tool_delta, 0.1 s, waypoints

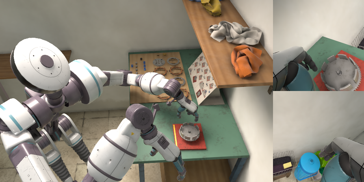R 84 893 507, 0 100 0, 75 0 -66, 119, tips 21 -14 152, 30 130 154, 6 130 155. L 275 1234 1016, 0 100 2, -96 0 28, 55, tips 21 -8 153, 22 -113 155, 8 -54 93. Base. Camera 1351, -3 69 72, 100 4 0

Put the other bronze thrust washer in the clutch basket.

R500500499500499500500t500500500 L469514503500499492493t500493495i500506500m500500500 B500500500
